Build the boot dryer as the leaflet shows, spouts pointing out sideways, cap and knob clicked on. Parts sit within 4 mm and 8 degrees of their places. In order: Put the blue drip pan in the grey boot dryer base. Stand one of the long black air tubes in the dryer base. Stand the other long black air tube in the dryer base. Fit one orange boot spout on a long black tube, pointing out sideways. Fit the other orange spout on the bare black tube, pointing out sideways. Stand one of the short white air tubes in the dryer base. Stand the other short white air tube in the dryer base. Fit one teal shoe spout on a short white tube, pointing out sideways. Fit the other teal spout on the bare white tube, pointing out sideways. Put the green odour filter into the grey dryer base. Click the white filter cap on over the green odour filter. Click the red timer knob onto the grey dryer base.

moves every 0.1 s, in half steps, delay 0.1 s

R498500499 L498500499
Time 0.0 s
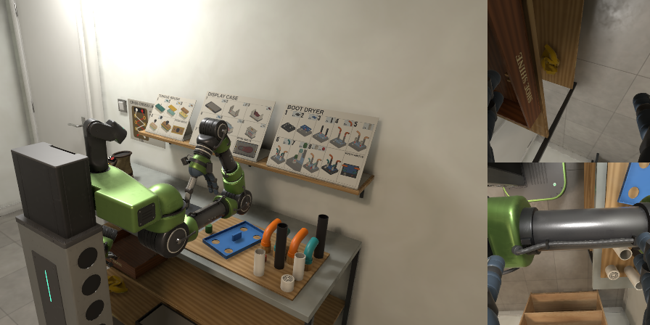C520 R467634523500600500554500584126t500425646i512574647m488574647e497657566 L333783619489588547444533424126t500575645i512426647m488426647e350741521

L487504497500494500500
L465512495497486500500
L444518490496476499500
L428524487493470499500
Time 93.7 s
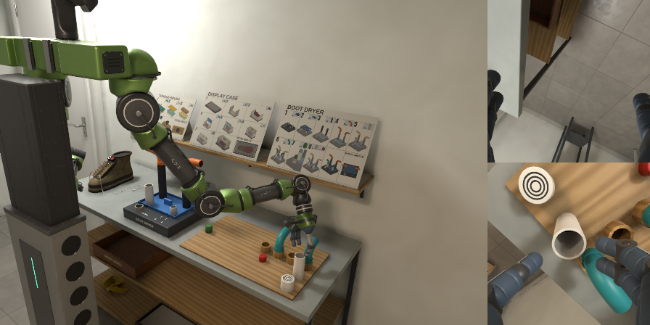C520 R560690534498600504465496594052t500465645i512534646m488534646e473634521 L298693630479590538465529411126t500575645i512426647m488426647e337647541

R496546499500514500500
R496556499500510500500
R496558499
R497542500
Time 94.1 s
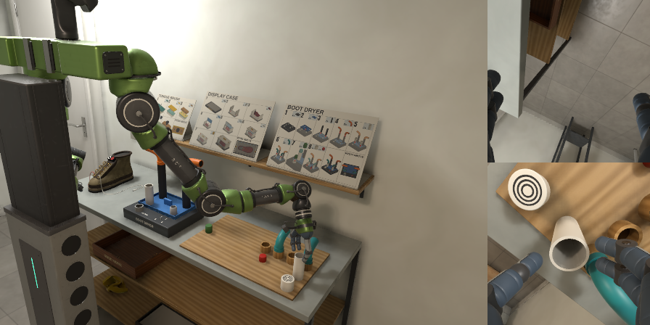C520 R560697534498600504472496596052t500465645i512534646m488534646e474633521 L298693630479590538465529411126t500575645i512426647m488426647e337647541

hold
hold
hold
hold
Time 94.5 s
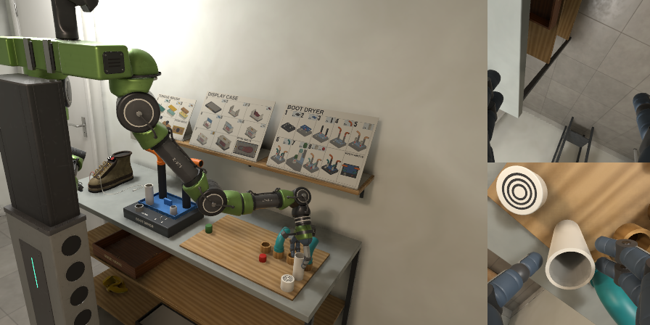C520 R560701534499600504472496596052t500465645i512534646m488534646e475633522 L298693630479590538465529411126t500575645i512426647m488426647e337647541

hold
Rt500504500i500496500m500496500
Rt500505500i500495500m500495500
Rt500505500m500495500
Rt500505500i500495500m500495500
Rt500505500i500495500m500495500
Rt500505500i500495500m500495500
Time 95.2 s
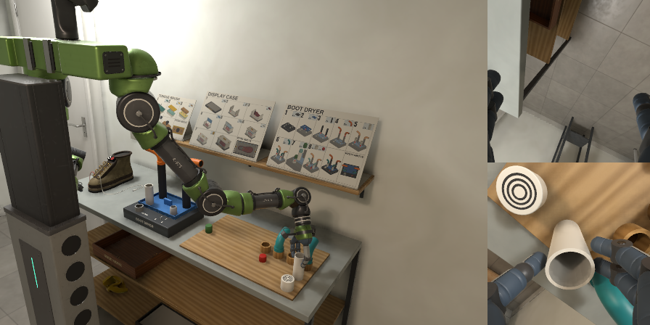C520 R560701534499600504472496596041t500471646i512529647m488529647e475633521 L298693630479590538465529411126t500575645i512426647m488426647e337647541

Rt500505500i500495500m500495500
Rt500507498i500495499m500495499
Rt500523491i500483495m500483495
Rt500536482i500472489m500472489
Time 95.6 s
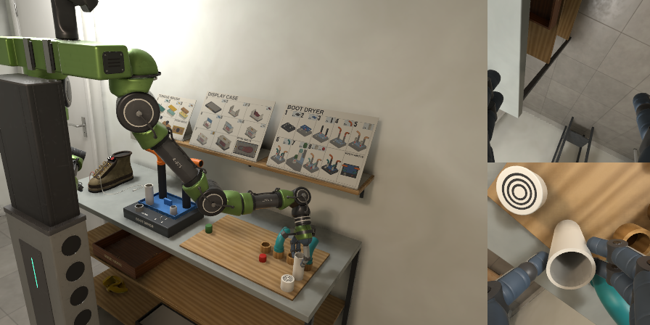C520 R560701534499600504472496596035t500475645i512526647m488526647e475633521 L298693630479590538465529411126t500575645i512426647m488426647e337647541

R498496499t500538478i500468486m500468486
R494480501501500496500t500537480i500467486m500466486
R485462506505498491500
R458450525507490485500t500535481m500466485
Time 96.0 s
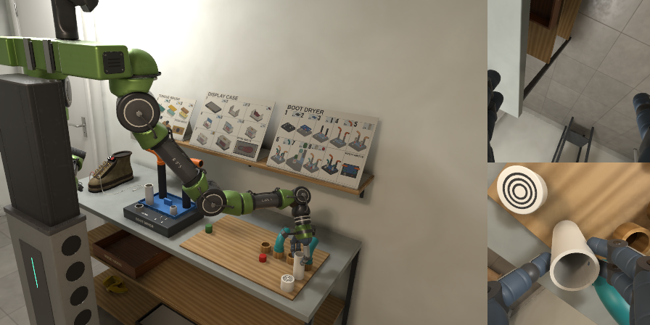C520 R559698535501600505471496596032t500477643i512526646m488526647e473634521 L298693630479590538465529411126t500575645i512426647m488426647e337647541

R429446545509480479500
R403450563508472481500
R390456570507468485500
R385462576506466489500
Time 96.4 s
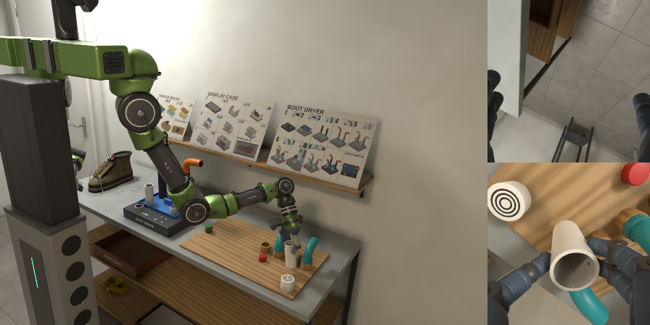C520 R544690545510599510457495590032t500477643i512526646m488526647e456643519 L297693630479590538465529411126t500575645i512426647m488426647e337647541

R384468577505464494500
R385472579503462497500
R385474579501462498500
R385474579500460500500
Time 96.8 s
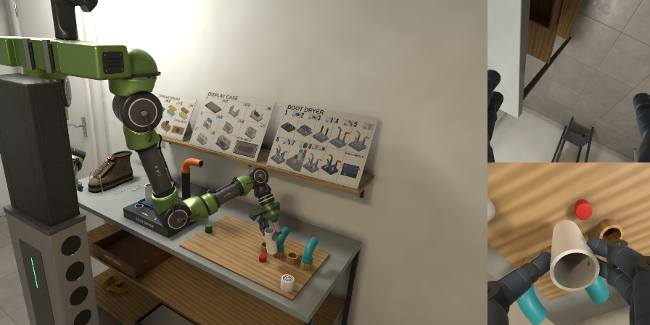C520 R528686557511599513441495580032t500477643i512526646m488526647e441647516 L297693630479590538465529411126t500575645i512426647m488426647e337647541

R384476577502458501500
R385476579502458501500
R385478579500456503500
R385480579499456502500
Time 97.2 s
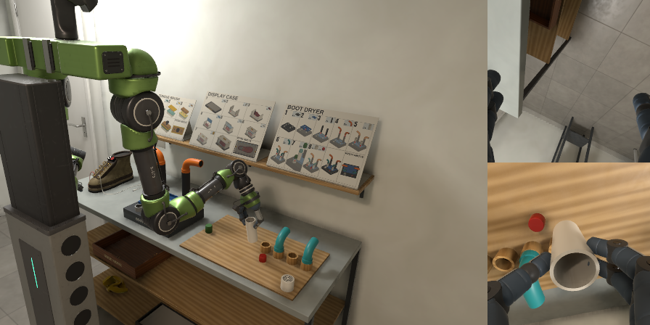C520 R509682570507599516424495564032t500477643i512526646m488526647e433649513 L297693630479590538465529411126t500575645i512426647m488426647e337647541

R385482579499454502500
R385482579499456502500t500535482i500466485
R384482580500456503500
R384482580499456504500
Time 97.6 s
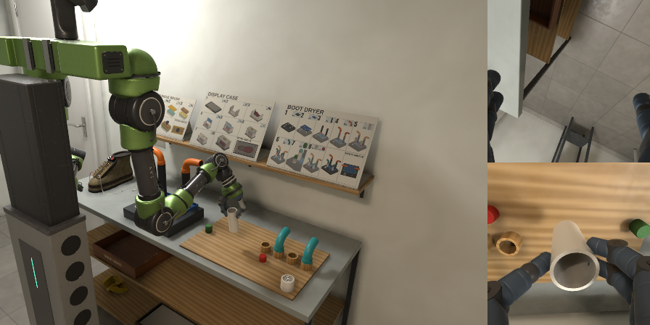C520 R487679585502599515408496540032t500477644i512526646m488526647e429649512 L297694630479590538465529411126t500575645i512426647m488426647e337647541

R384484580499456504500
R385484581497456503500
R384484580499456502500
R384484580499458502500
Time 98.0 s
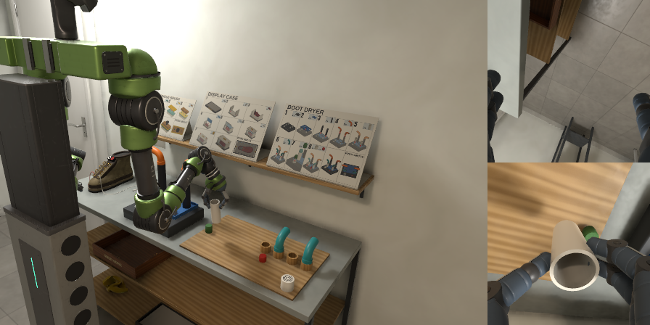C520 R471677597498599514402495519032t500477644i512526646m488526647e428649515 L297694630479590538465529411126t500575645i512426647m488426647e337647541

R384486580499460502500
R385488579496460502500
R385488581496462502500
R385488581495464503500
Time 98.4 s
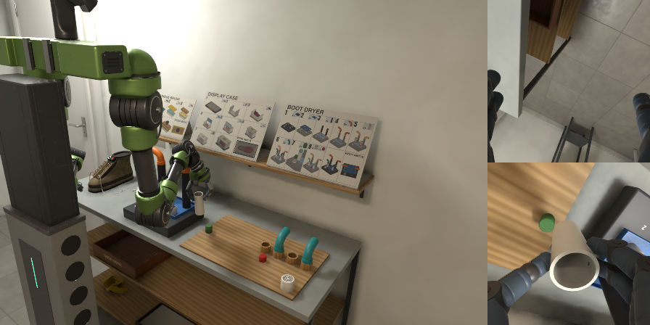C520 R449675612494599510400495494032t500477644i512526646m488526647e427648523 L297694630479590538465529411126t500575645i512426647m488426647e337647541

R385490581493466502500
R385492581492468501500
R388494581490470499500t500534483m500465484
R400500573489474501500
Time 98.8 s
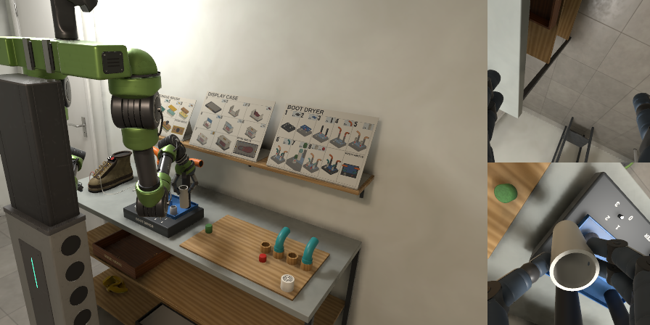C520 R433674624493600505403494478032t500477644i512525646m488526646e423644535 L297694630479590538465529411126t500575645i512426647m488426647e337647541

R419506560487480500500
R449506536
R475502518494494501500
hold
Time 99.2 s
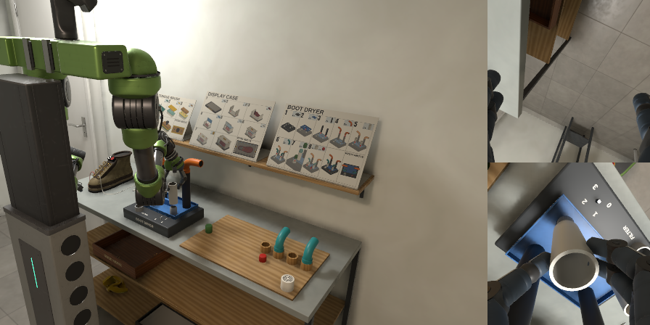C520 R422675632494600498405493470032t500477644i512525646m488526646e419640545 L297694630479590538465529411126t500575645i512426647m488426647e337647541

R500498497
hold
hold
hold
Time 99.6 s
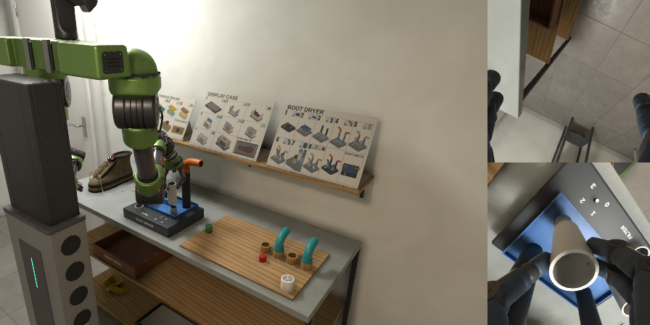C520 R422675632493600497405493470032t500477644i512525646m488526646e419640545 L297694630479590538465529411126t500575645i512426647m488426647e337647541

hold
R503500497
hold
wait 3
R503510497
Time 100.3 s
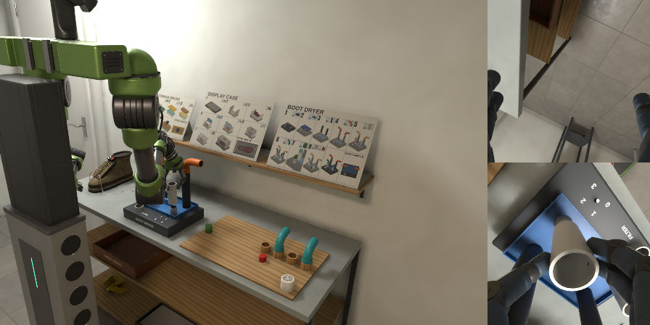C520 R422675632493600497405492470032t500477644i512525646m488526646e419640545 L297694630479590538465529411126t500575645i512426647m488426647e337647541

R504522495500500503500
R504528495
R504526495
R503522497
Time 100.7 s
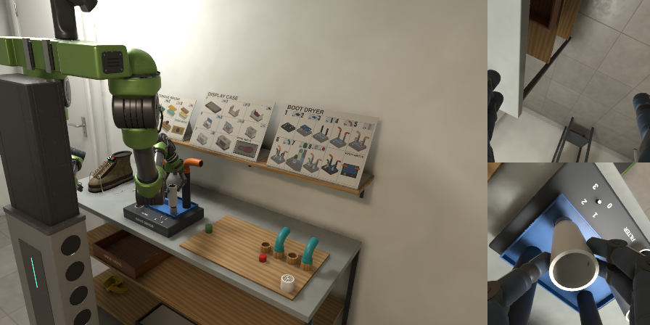C520 R423679631492600497405491470032t500477644i512525646m488526646e420641544 L297694630479590538465529411126t500575645i512426647m488426647e337647541

R503520497
R501522498
R500524497
R500526497
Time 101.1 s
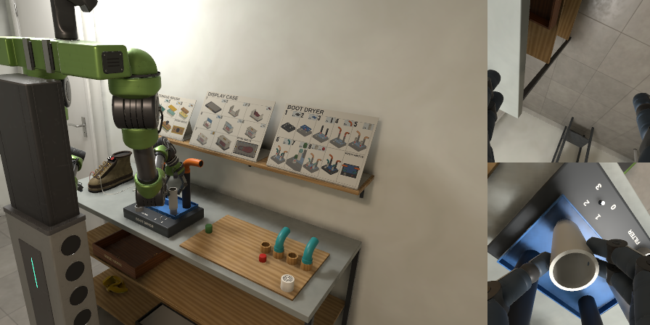C520 R423683632492600497405491470032t500477644i512525646m488526646e420641543 L297694630479590538465529411126t500575645i512426647m488426647e337647541

R500530497t500534484i500466484
R500532497
R500532497
R500522497
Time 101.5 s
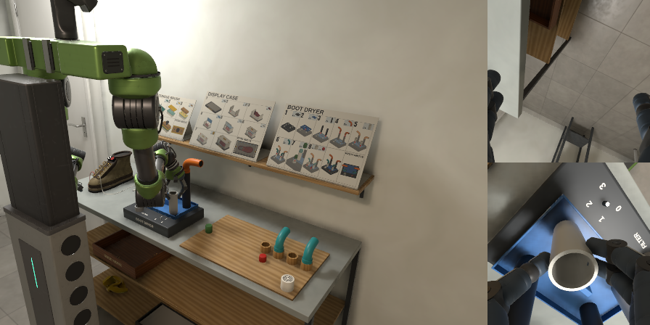C520 R423688632492600497405491470032t500476644i512525646m488525646e420642542 L297694630479590538465529411126t500575645i512426647m488426647e337647541

hold
hold
hold
Rt500519493i500482494m500482494
Rt500499500i500499500m500499500
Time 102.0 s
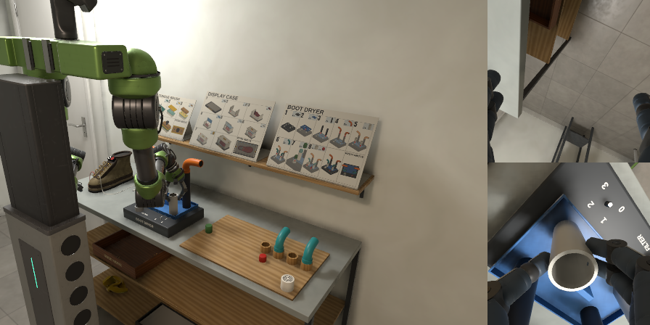C520 R423689632492600497405492470036t500474644i512526646m488527646e420642542 L297694630479590538465529411126t500575645i512426647m488426647e337647541

R501498498t500498500i500501500m500501500
R503494497t500498500i500503500m500503500
R503472497t500498500i500503500m500503500
R505448494502502501500t500495500i500505500m500505500
R523424482503510500500t500493501i500505500m500505500
R547416466504520498500
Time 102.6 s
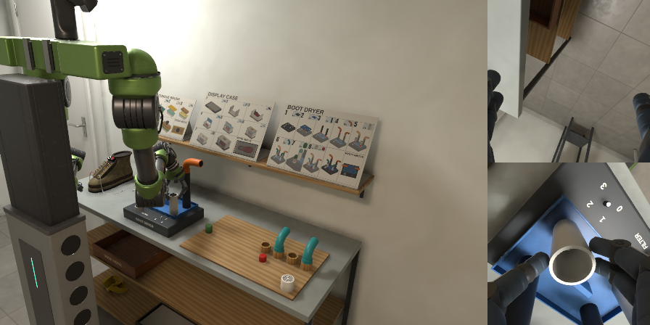C520 R424683631492600498405491471045t500469645i512531646m488531646e420642542 L297694630479590538465529411126t500575645i512426647m488426647e337647541

R578424447505532497500t500497501m500502500
R598440436507540495500
R611460429508544496500
R617474425508544496500
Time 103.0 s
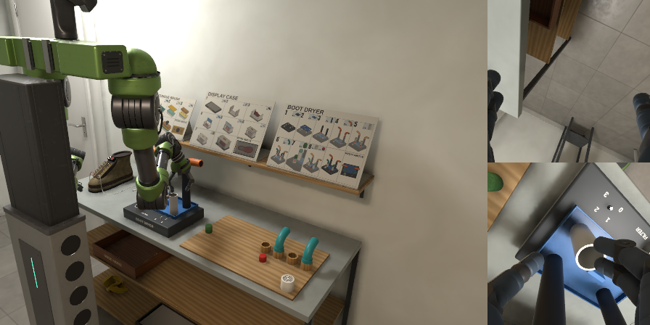C520 R435673624493600503401494487050t500466645i512533646m488533646e424644537 L297694630479590538465529411126t500575645i512426647m488426647e337647541

R619484422508542496500
R621490424507540495500
R621494424507538495500
R621498426505536494500
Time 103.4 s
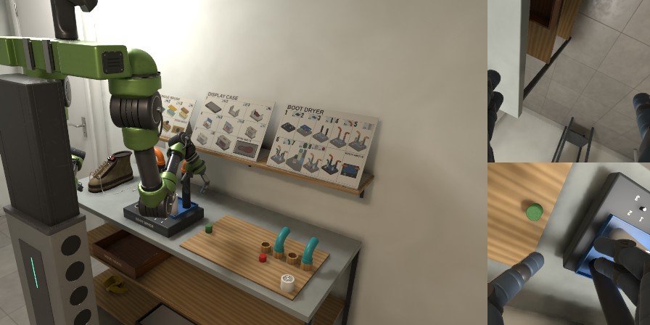C520 R455670612496600509401495511050t500466645i512533646m488533646e428646529 L297694630479590538465529411126t500575645i512426647m488426647e337647541

R621502426505534497500
R621504429505532497500
R621508429505530497500
R623508431504528495500
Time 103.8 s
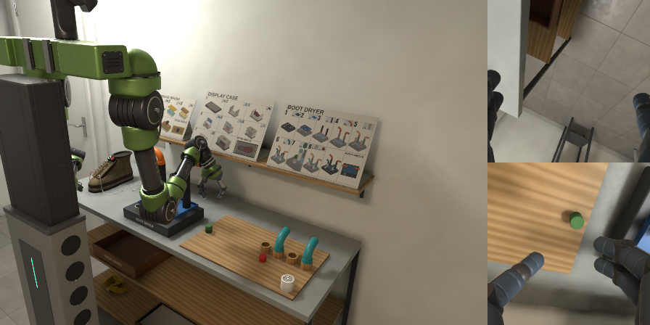C520 R478671599500599513405496532050t500466645i512533646m488533646e432647523 L297694630479590538465529411126t500575645i512426647m488426647e337647541

R623512431504526495500
R623512431504524495500
R623514433504522495500
R622516435503520497500
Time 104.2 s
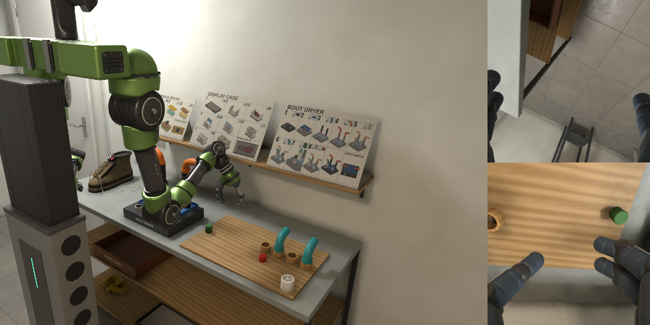C520 R496673589503599515410497543050t500466645i512533646m488533646e435648521 L297694630479590538465529411126t500575645i512426647m488426647e337647541

R625518437503518497500
R625520440503514497500
R627522442503512497500
R629524446503510497500
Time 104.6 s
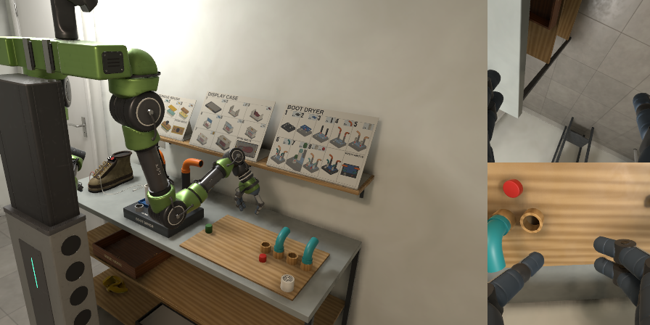C520 R520676579506598516415497552050t500466645i512533646m488533646e442646521 L297693630479590538465529411126t500575645i512426647m488426647e337647541

R628526453503510497500
R627528463
R612528481501506498500
R592526499
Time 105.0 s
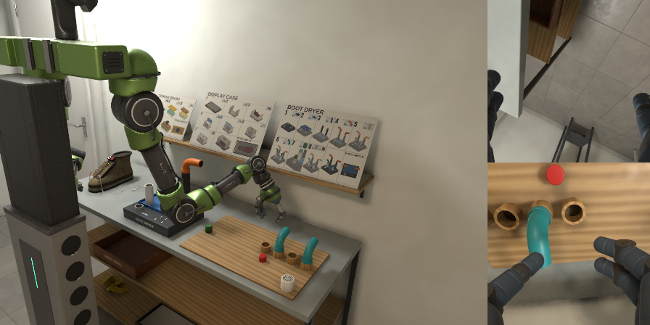C520 R538680572507598517417496556050t500466645i512533646m488533646e453643524 L297693630479590538465530411126t500575645i512426647m488426647e337647541

R557518506
R529508506
hold
hold
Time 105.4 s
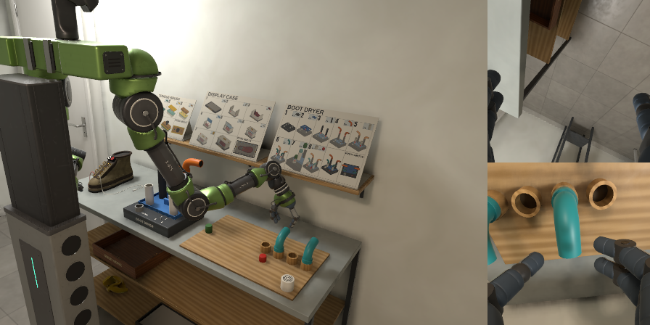C520 R549684573507598517418496557050t500466645i512533646m488533646e458640527 L298693630479590538465529411126t500575645i512426647m488426647e337647541

hold
hold
hold
hold
R497498500
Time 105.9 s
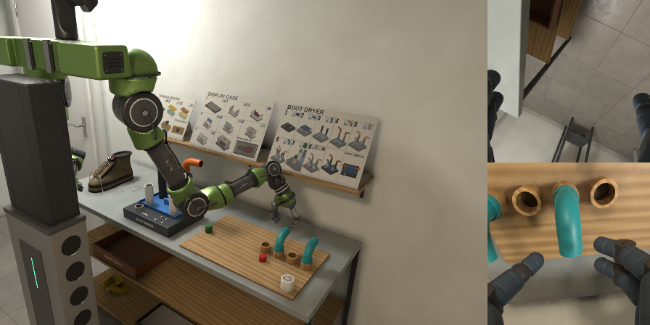C520 R549684573508598517418497557050t500466645i512533646m488533646e458640527 L298693630479590538465529411126t500575645i512426647m488426647e337647541

R496498499
hold
hold
hold
R500516503t500503500i500497500m500497500
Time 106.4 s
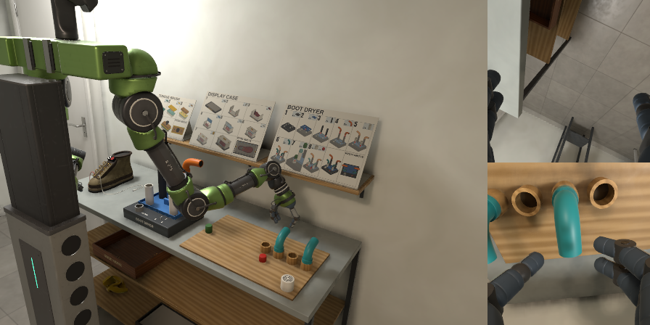C520 R548684573508598517418497557050t500466645i512533646m488533646e458641526 L297693630479590538465529411126t500575645i512426647m488426647e337647541

R502534507t500509498i500494499m500494499
R502550510t500503500i500497500m500497500
R502556510498500499500t500510498i500493499m500492499
R501556508t500497501i500501501m500500501
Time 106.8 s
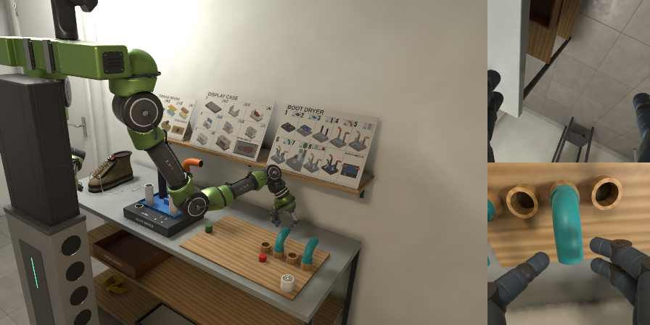C520 R549690575508598517418497557039t500472645i512528646m488528646e458640527 L297693630479590538465529411126t500575645i512426647m488426647e337647541

R501552508t500497501
R501536506500500500500
Rm500502500
hold
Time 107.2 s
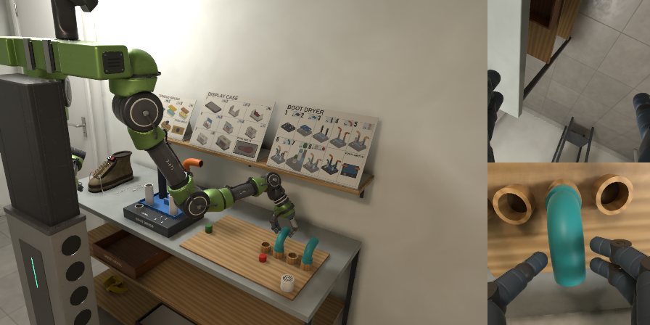C520 R549698576508598516418497557043t500469646i512529647m488529647e459640528 L297693630479590538465529411126t500575645i512426647m488426647e337647541

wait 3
Rt500505500i500496500m500496500
Ri500495500m500495500
Rt500505500i500495500
Rt500506500i500495500m500495500
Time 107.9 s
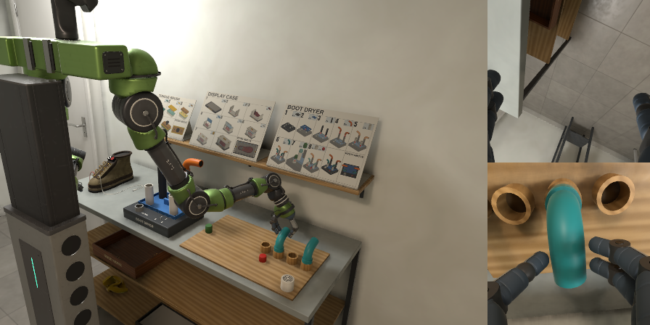C520 R549698576508598516418497557035t500474646i512525647m488526647e459640528 L297693630479590538465529411126t500575645i512426647m488426647e337647541

Rt500505500i500495500m500495500
Rt500503500i500495500m500495500
Rt500508497i500494498m500494498
Rt500524490i500483494m500483494
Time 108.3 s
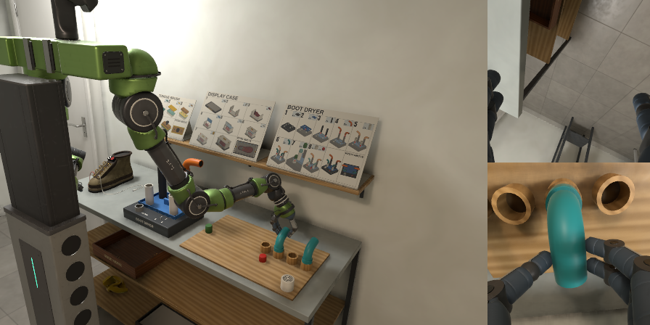C520 R549698576508598516418497557031t500476646i512523647m488524647e459640528 L297693630479590538465529411126t500575645i512426647m488426647e337647541

Rt500537480i500472488m500472488
Rt500539477i500469486m500469486
R498494499i500468485m500468485
R500476497t500537479
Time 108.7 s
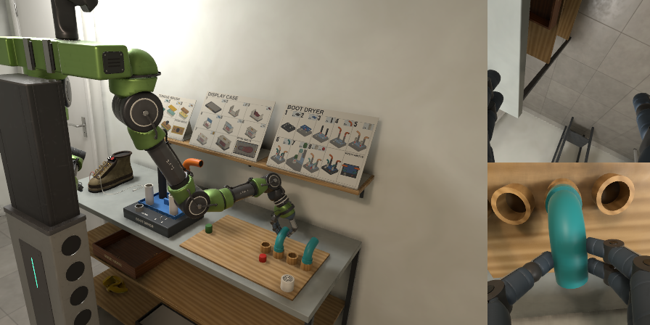C520 R549698576508598516418497557027t500479644i512523646m488523646e459640528 L297693630479590538465529411126t500575645i512426647m488426647e337647541

R498454499t500536479m500467485
R496436499500498500500
R485430503500496500500
R454430514500488500500
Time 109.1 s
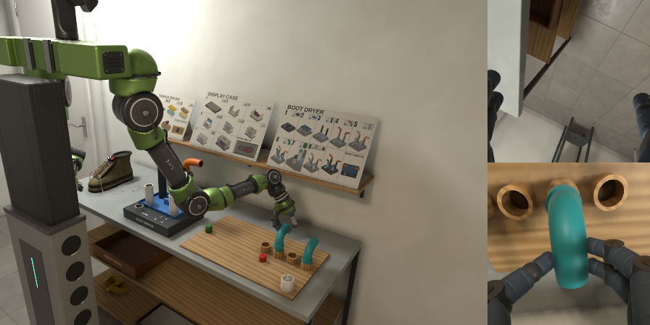C520 R549689576507598517417497556027t500479644i512523646m488523646e459640528 L297693630479590538465529411126t500575645i512426647m488426647e337647541

R422434528500482500500
R391442540500474500500
R376450545499472502500
R369456547499468502500
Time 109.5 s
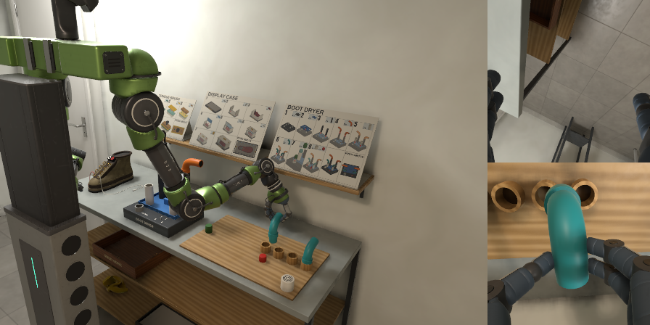C520 R537680581506598517412497548027t500479644i512523646m488523646e450643526 L298693630479590538465529411126t500575645i512426647m488426647e337647541

R369460547500468503500
R371464549500468503500
R370466550500468503500
R370468550500468503500
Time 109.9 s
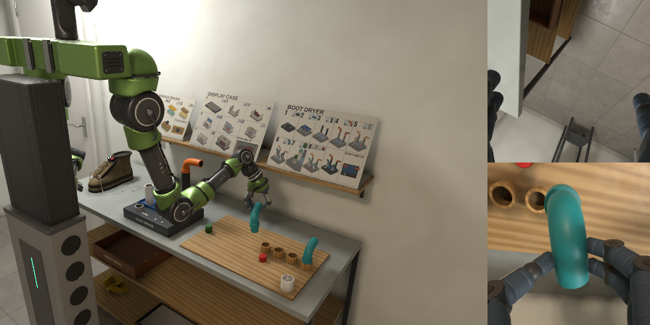C520 R515674589502598518405497531027t500479644i512523646m488523646e441646524 L297693630479590538465529411126t500575645i512426647m488426647e337647541

R368470552500468503500
R368470552500466503500
R368470552500466503500
R368472552500466503500
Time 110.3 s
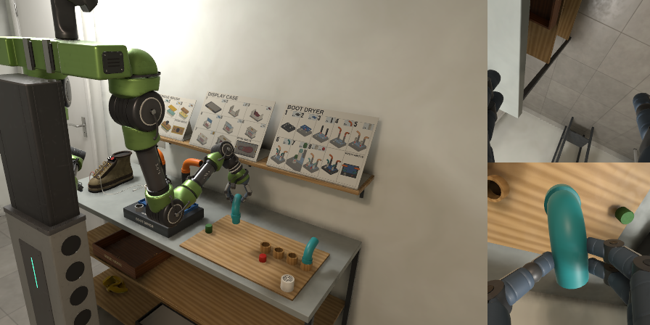C520 R494669597498598517401496513027t500479644i512523646m488523646e435647522 L297694630479590538465529411126t500575645i512426647m488426647e337647541

R368474552500466503500t500535480i500467484
R370474553500466503500
R370474553500466503500
R370476556500468503500
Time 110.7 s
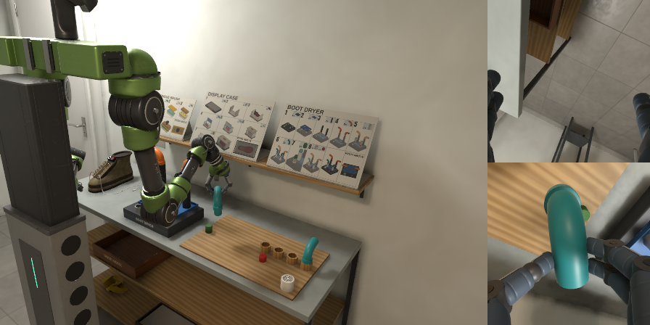C520 R469664607494599516400495491027t500479644i512523646m488523646e431647524 L297694630479590538465529411126t500575645i512426647m488426647e337647541

R370476556500466503500
R370478556500466503500
R370478556500466503500
R370478556500466503500
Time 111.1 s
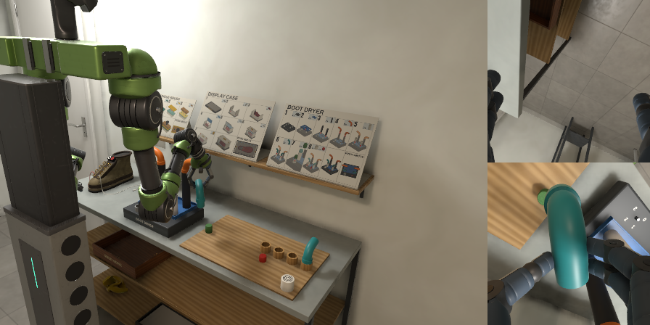C520 R448661617490598514404494473027t500479644i512523646m488523646e427646529 L297694630479590538465529411126t500575645i512426647m488426647e337647541

R369478557500466503500
R370480559500466503500
R372482560500466503500
R374482561500464503500
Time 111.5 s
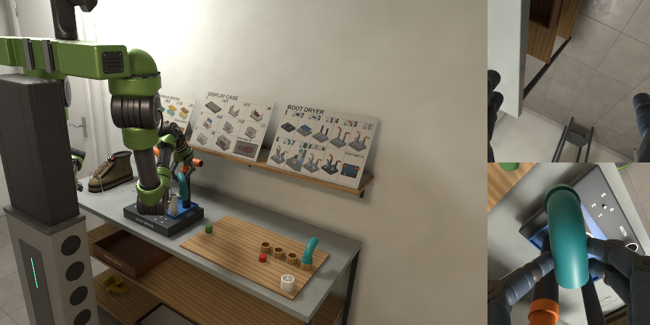C520 R429658625487598512410494457027t500479644i512523646m488523646e422644537 L297694630479590538465529411126t500575645i512426647m488426647e337647541

R374482561500464503500
R374484564500464503500
R374486567500464503500
R376488571500464503500t500535481m500467484
